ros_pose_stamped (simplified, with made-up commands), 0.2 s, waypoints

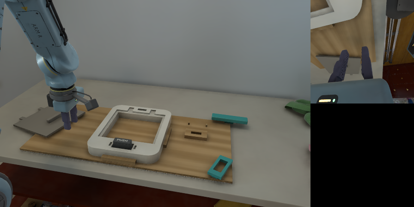R 403 3 95, 0 1 -100, -100 1 0, 30. Base. Camera -191 -369 507, 87 18 -46, 20 -98 1
pose: {position: {x: 0.4032, y: 0.0030, z: 0.0951}, orientation: {x: -0.704, y: 0.710, z: 0.004, w: 0.004}}
gripper: {position: 0.0301}
base: {forward: 0.0000, left: 0.0000, turn_left: 0.000}

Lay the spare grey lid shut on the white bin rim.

pose: {position: {x: 0.4036, y: 0.0019, z: 0.0946}, orientation: {x: -0.704, y: 0.711, z: 0.004, w: 0.004}}
base: {forward: -0.0005, left: 0.0348, turn_left: 0.000}
